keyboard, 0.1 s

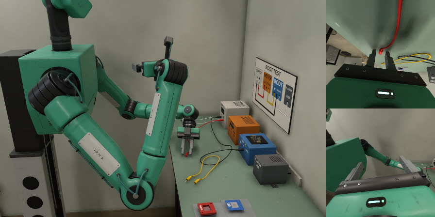R -51 211 1039, -37 7 93, 93 1 37, 110. L 104 691 1253, -14 76 -63, 97 -2 -24, 27. Base. Camera 1530, -1 34 94, 100 2 0

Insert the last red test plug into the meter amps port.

-
